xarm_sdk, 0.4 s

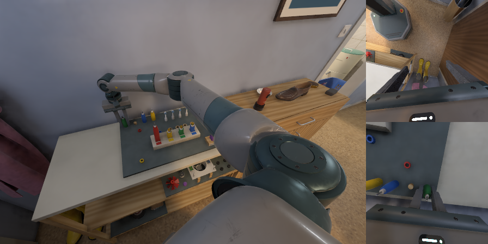R 755 -212 30, 0 0 -100, 41 91 0, 25. L 470 480 256, 0 0 -100, 0 100 0, 128. Base. Head -44 44. Camera 114 -56 599, 51 -50 -70, -70 -72 0
right.set_servo_cartesian([755.5, -212.0, 29.8, -180.0, 0.1, 155.9])
right.set_gripper_position(167)
left.set_servo_cartesian([470.3, 480.2, 256.2, -179.9, -0.1, -180.0])
left.set_gripper_position(850)
base.move(0.0, 0.0, 0.0)
head.move(-44.1, 44.1)

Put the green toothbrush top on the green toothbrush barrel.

right.set_servo_cartesian([754.9, -212.3, 39.3, -180.2, 0.2, 155.9])
right.set_gripper_position(0)
left.set_servo_cartesian([470.4, 479.9, 256.3, -180.0, 0.0, -180.0])
base.move(-0.1, -0.1, 0.0)
